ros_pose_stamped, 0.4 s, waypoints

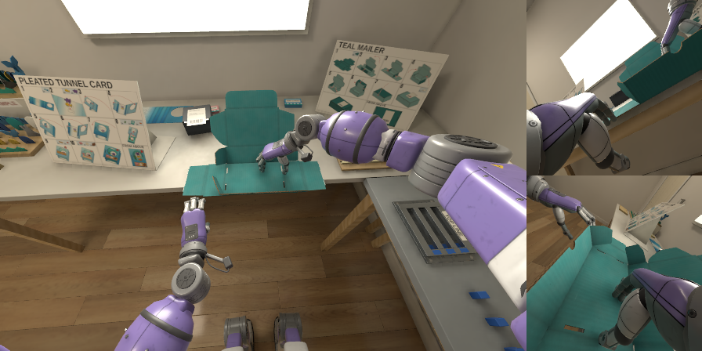R 547 -69 819, 0 -5 -100, 28 96 -5, 65, tips 15 6 124, 21 86 126, 4 87 125, -12 87 122. L 406 174 785, 65 9 -76, -74 -17 -65, 65, tips 15 -7 124, 21 -87 125, 4 -87 125, -12 -88 122. Base. Camera 149 -5 1329, 59 -4 -80, -7 -100 0
right_pose: {position: {x: 0.5473, y: -0.0691, z: 0.8193}, orientation: {x: 0.140, y: 0.990, z: -0.024, w: 0.002}}
right_gripper: {position: 0.0651}
right_thumb: {thumb_x: 0.0154, thumb_y: 0.0065, thumb_z: 0.1240}
right_index: {index_x: 0.0206, index_y: 0.0864, index_z: 0.1256}
right_middle: {middle_x: 0.0042, middle_y: 0.0868, middle_z: 0.1254}
right_ring: {ring_x: -0.0124, ring_y: 0.0872, ring_z: 0.1218}
left_pose: {position: {x: 0.4060, y: 0.1739, z: 0.7854}, orientation: {x: -0.727, y: 0.592, z: -0.237, w: 0.256}}
left_gripper: {position: 0.0647}
left_thumb: {thumb_x: 0.0152, thumb_y: -0.0070, thumb_z: 0.1244}
left_index: {index_x: 0.0214, index_y: -0.0866, index_z: 0.1254}
left_middle: {middle_x: 0.0041, middle_y: -0.0868, middle_z: 0.1251}
left_ring: {ring_x: -0.0124, ring_y: -0.0875, ring_z: 0.1216}
base: {forward: 0.0000, left: 0.0000, turn_left: 0.000}

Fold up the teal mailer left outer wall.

right_pose: {position: {x: 0.5449, y: -0.0753, z: 0.8066}, orientation: {x: 0.141, y: 0.989, z: -0.044, w: -0.005}}
right_gripper: {position: 0.0634}
right_thumb: {thumb_x: 0.0155, thumb_y: 0.0065, thumb_z: 0.1240}
right_index: {index_x: 0.0205, index_y: 0.0843, index_z: 0.1257}
right_middle: {middle_x: 0.0037, middle_y: 0.0855, middle_z: 0.1263}
right_ring: {ring_x: -0.0123, ring_y: 0.0867, ring_z: 0.1217}
left_pose: {position: {x: 0.4023, y: 0.1692, z: 0.7780}, orientation: {x: -0.728, y: 0.566, z: -0.239, w: 0.305}}
left_gripper: {position: 0.0652}
left_thumb: {thumb_x: 0.0152, thumb_y: -0.0068, thumb_z: 0.1244}
left_index: {index_x: 0.0210, index_y: -0.0871, index_z: 0.1254}
left_middle: {middle_x: 0.0041, middle_y: -0.0861, middle_z: 0.1250}
left_ring: {ring_x: -0.0124, ring_y: -0.0874, ring_z: 0.1216}
base: {forward: 0.0001, left: 0.0000, turn_left: 0.000}
